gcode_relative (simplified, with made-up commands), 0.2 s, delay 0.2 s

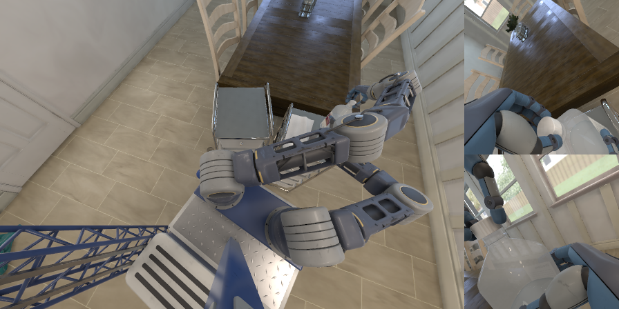R 835 -151 870, 91 37 -19, 37 -93 0, 70, tips 13 -4 105, 18 80 106, 3 76 106, -11 76 103. L 852 -145 969, 0 0 -100, -82 -57 0, 22, tips 13 -22 104, 18 -57 105, 3 -57 105, -10 -50 102. Camera 113 33 1521, 34 23 -91, 56 -83 0

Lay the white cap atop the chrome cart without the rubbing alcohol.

T1 G91 G1 X0.1 Y0.3 Z0.0 A0.0 B0.0 C0.0 S55.0
T2 G91 G1 X0.2 Y0.3 Z0.1 A0.1 B0.2 C0.2 S7.9
T2 M100 (thumb) -1.5 0.1 0.5
